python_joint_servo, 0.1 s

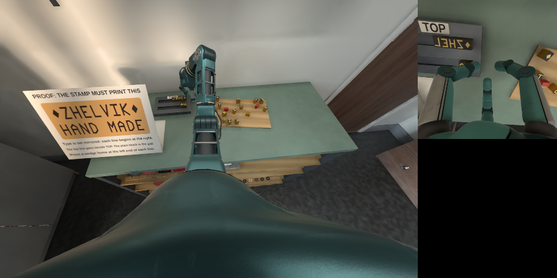R joints 5 55 69 39 -100 124, 666 19 82, 9 2 -100, -42 -90 -5, 33, tips 0 -24 153, 21 12 153, -22 13 152. Torso joints 501. Base. Camera 97 -7 599, 50 -5 -86, -11 -99 0
arm.servo_j([0.090, 0.967, 1.202, 0.683, -1.743, 2.165])
arm.gripper.move(0.033)
arm.move_thumb(0.000, -0.024, 0.153)
arm.move_index(0.021, 0.012, 0.153)
arm.move_middle(-0.022, 0.013, 0.152)
torso.move(0.501)
base.move(0.000, 0.000, 0.000)

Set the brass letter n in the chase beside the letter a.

arm.servo_j([0.206, 0.863, 1.417, 0.666, -1.754, 2.350])
arm.move_thumb(0.000, -0.025, 0.153)
arm.move_index(0.021, 0.013, 0.153)
arm.move_middle(-0.021, 0.012, 0.152)
